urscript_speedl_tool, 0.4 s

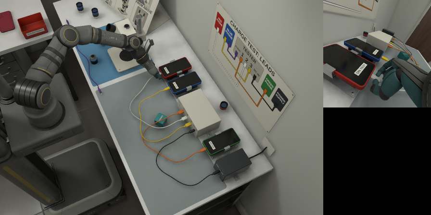R -14 1261 912, 36 91 19, 42 3 -91, 1, tips 14 30 91, 15 51 92, 6 38 52. Base. Camera 1300, 0 87 50, 100 0 0

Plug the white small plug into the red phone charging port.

speedl(in_tool([0.001, -0.001, 0.001, 0.00, 0.00, 0.00]), a=5)
rq_move(255)
set_thumb([0.000, 0.000, 0.000])
set_index([0.000, 0.000, 0.000])
set_middle([0.000, 0.000, 0.000])
set_base([0.000, 0.000, 0.000])
